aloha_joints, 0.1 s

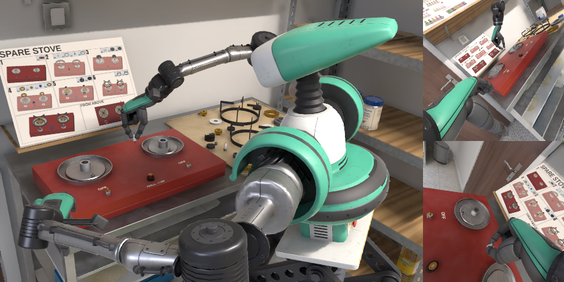R joints 126 30 -108 98 78 -58 57, 586 -18 160, 2 0 -100, 95 30 2, 0, tips 17 38 124, 17 56 125, 7 45 63, -10 43 56, -22 42 51. L joints 59 98 -56 99 154 -53 -80, 479 382 121, 23 -32 -92, -52 76 -39, 90, tips 15 6 125, 21 -99 126, 4 -99 125, -12 -100 122, -28 -99 104. Torso joints 179. Base. Camera -115 938 729, 38 -81 -44, -89 -44 5
[1.025, 1.719, -0.982, 1.730, 2.693, -0.925, -1.397, 0.94, 0.015, 0.006, 0.125, 0.021, -0.099, 0.126, 0.004, -0.099, 0.125, -0.012, -0.100, 0.122, -0.028, -0.099, 0.104, 2.203, 0.525, -1.893, 1.717, 1.368, -1.006, 1.003, 0.00, 0.017, 0.038, 0.124, 0.017, 0.056, 0.125, 0.007, 0.045, 0.063, -0.010, 0.043, 0.056, -0.022, 0.042, 0.051, 0.179, 0.000, 0.000, 0.000]

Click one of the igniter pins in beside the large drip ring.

[1.025, 1.718, -0.983, 1.729, 2.694, -0.926, -1.398, 0.94, 0.015, 0.006, 0.125, 0.021, -0.100, 0.126, 0.004, -0.099, 0.125, -0.012, -0.100, 0.122, -0.028, -0.100, 0.105, 2.171, 0.355, -1.861, 1.550, 1.385, -1.020, 1.008, 0.00, 0.018, 0.051, 0.119, 0.018, 0.042, 0.120, 0.006, 0.045, 0.064, -0.010, 0.043, 0.056, -0.021, 0.042, 0.051, 0.178, 0.000, 0.000, 0.000]
